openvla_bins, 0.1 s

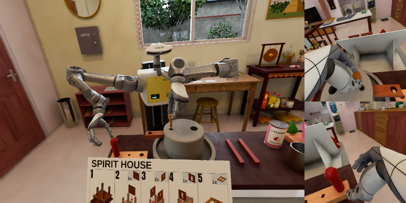R -243 192 748, 62 78 -11, -60 37 -71, 56, tips 13 15 134, 25 87 136, 7 87 135, -11 87 131. L 85 61 650, -25 93 27, -29 -33 90, 7, tips 16 -36 134, 17 -68 135, 7 -49 67, -11 -47 60. Base. Camera 570, -7 -91 -41

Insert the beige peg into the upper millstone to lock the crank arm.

128 128 128 128 128 128 138 128 128 128 128 128 128 128 128 128 128 128 128 128 128 128 128 128 128 0 128 128 129 128 128 128 128 128 128 128 128 128 128 128 128
